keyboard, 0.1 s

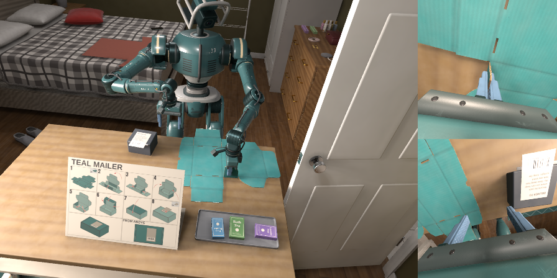R -137 818 1147, 0 100 0, -99 0 10, 84. L 159 937 959, 0 100 1, 1 -1 100, 2. Base. Camera 973, 4 61 79, 100 -7 0

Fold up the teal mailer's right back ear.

L> a10 e6 x2
